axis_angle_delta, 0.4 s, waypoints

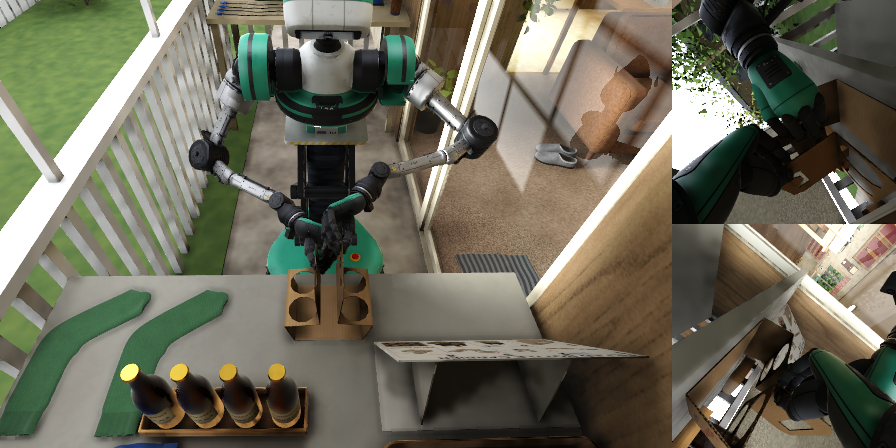R 590 -24 99, 100 -1 -5, 1 100 -3, 0, tips 16 41 124, 22 53 125, 5 52 125, -12 50 121, -27 50 110. L 591 23 176, 98 1 -20, -1 100 3, 0, tips 15 -41 124, 22 -52 125, 4 -51 125, -13 -49 122, -28 -49 109. Base. Camera 1132 -21 865, -67 4 -74, 3 100 3

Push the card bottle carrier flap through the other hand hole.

right position: 0.0 0.2 -0.8; rotation: -0.99 0.17 -0.01 3.9; gripper: 0.0; thumb: 0.2 2.8 -1.4; index: -0.2 -1.5 -0.7; middle: 0.0 -0.7 -0.4; ring: 0.1 -0.5 -0.3
left position: 0.0 -0.8 -0.8; rotation: 1.00 0.00 0.00 3.5; thumb: 0.4 -3.0 -1.5; index: -0.2 1.3 -0.6; middle: 0.1 0.8 -0.4; ring: 0.1 0.5 -0.2
base: 0.0 0.0 0.0
